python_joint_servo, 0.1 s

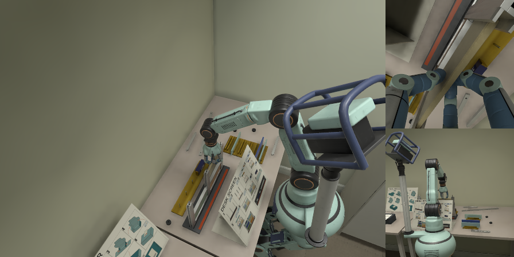R joints 5 8 110 1 55 5, 398 -36 201, -5 0 -100, 98 -18 -5, 3, tips 0 -14 146, 6 5 144, -6 5 144. Torso joints 224. Base. Camera 213 721 1266, 24 -65 -72, -96 -27 -8
arm.servo_j([0.086, 0.140, 1.914, 0.010, 0.967, 0.092])
arm.gripper.move(0.003)
arm.move_thumb(0.000, -0.014, 0.146)
arm.move_index(0.006, 0.005, 0.144)
arm.move_middle(-0.006, 0.005, 0.144)
torso.move(0.224)
base.move(0.000, 0.000, 0.000)

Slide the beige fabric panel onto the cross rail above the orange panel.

arm.servo_j([0.085, 0.186, 1.955, 0.011, 0.877, 0.092])
arm.gripper.move(0.000)
arm.move_thumb(0.000, 0.000, 0.138)
arm.move_index(-0.008, -0.004, 0.134)
arm.move_middle(0.009, -0.005, 0.134)
